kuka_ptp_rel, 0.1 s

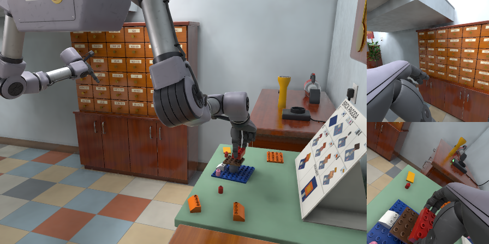R joints -24 23 107 17 -45 8, 354 -378 92, 1 0 -100, 100 3 1, 57, tips 14 7 125, 23 79 125, 5 79 125, -12 41 57, -27 39 52. L joints -9 24 110 -22 -48 92, 512 436 294, 66 -9 -75, -46 -83 -30, 96, tips 15 12 123, 26 -105 124, 5 -106 125, -16 -106 122, -40 -102 103. Torso joints 650. Base. Camera -622 -661 496, 85 44 -29, 46 -89 -1

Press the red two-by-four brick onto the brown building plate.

R: PTP_REL {A1 0.15, A2 -0.18, A3 -0.20, A4 -0.04, A5 0.02, A6 -0.18}
R: GRIP(42.3)
L: PTP_REL {A1 0.02, A2 -0.06, A3 -0.01, A4 -0.02, A5 0.00, A6 -0.03}
